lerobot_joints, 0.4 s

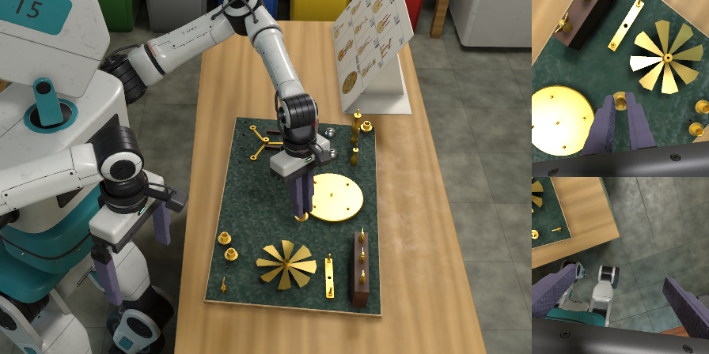R joints 153 32 -122 89 -40 99 -134, 398 -187 1197, 0 0 -100, 0 -100 0, 128. L joints 125 44 -124 98 -70 72 22, 507 238 976, 13 -6 -99, -39 -92 0, 16. Torso joints 331. Base. Camera 888 -716 2137, -31 62 -72, 88 47 2
{"right_j1.pos": 152.7, "right_j2.pos": 31.9, "right_j3.pos": -122.4, "right_j4.pos": 89.3, "right_j5.pos": -40.3, "right_j6.pos": 99.0, "right_j7.pos": -133.9, "right_grip.pos": 100, "left_j1.pos": 124.9, "left_j2.pos": 44.2, "left_j3.pos": -124.2, "left_j4.pos": 98.0, "left_j5.pos": -69.6, "left_j6.pos": 71.6, "left_j7.pos": 22.2, "left_grip.pos": 13, "t1.pos": 331.5, "forward.pos": 0.0, "left.pos": 0.0, "turn_left.pos": 0.0}

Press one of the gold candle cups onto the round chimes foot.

{"right_j1.pos": 152.6, "right_j2.pos": 31.9, "right_j3.pos": -122.4, "right_j4.pos": 89.4, "right_j5.pos": -40.4, "right_j6.pos": 98.9, "right_j7.pos": -133.8, "right_grip.pos": 100, "left_j1.pos": 117.0, "left_j2.pos": 48.2, "left_j3.pos": -122.8, "left_j4.pos": 82.9, "left_j5.pos": -73.7, "left_j6.pos": 72.9, "left_j7.pos": 18.7, "left_grip.pos": 0, "t1.pos": 332.4, "forward.pos": 0.0, "left.pos": 0.0, "turn_left.pos": 0.0}
